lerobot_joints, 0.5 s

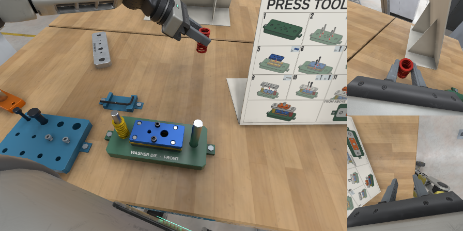R joints 135 80 -107 132 -65 105 119, 280 -300 217, 1 0 -100, -91 -42 -1, 41. L joints 91 48 -98 88 132 -37 129, 563 100 149, 32 -78 -54, -93 -38 0, 30. Torso joints 401. Base. Head 20 54. Camera 108 25 404, 55 20 -81, 34 -94 0
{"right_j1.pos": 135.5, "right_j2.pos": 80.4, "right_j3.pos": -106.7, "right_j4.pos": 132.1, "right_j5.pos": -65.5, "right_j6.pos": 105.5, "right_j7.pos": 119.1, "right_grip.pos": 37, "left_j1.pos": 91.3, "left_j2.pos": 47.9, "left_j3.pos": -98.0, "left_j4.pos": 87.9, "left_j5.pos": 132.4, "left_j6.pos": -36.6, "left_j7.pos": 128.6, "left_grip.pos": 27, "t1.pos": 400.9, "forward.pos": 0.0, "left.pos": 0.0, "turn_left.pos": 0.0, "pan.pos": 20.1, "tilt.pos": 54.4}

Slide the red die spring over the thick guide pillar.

{"right_j1.pos": 135.3, "right_j2.pos": 80.5, "right_j3.pos": -106.8, "right_j4.pos": 132.4, "right_j5.pos": -65.8, "right_j6.pos": 105.3, "right_j7.pos": 119.1, "right_grip.pos": 37, "left_j1.pos": 94.7, "left_j2.pos": 59.5, "left_j3.pos": -95.7, "left_j4.pos": 110.1, "left_j5.pos": 135.3, "left_j6.pos": -45.2, "left_j7.pos": 124.4, "left_grip.pos": 18, "t1.pos": 402.9, "forward.pos": 0.0, "left.pos": 0.0, "turn_left.pos": 0.0, "pan.pos": 20.1, "tilt.pos": 54.4}
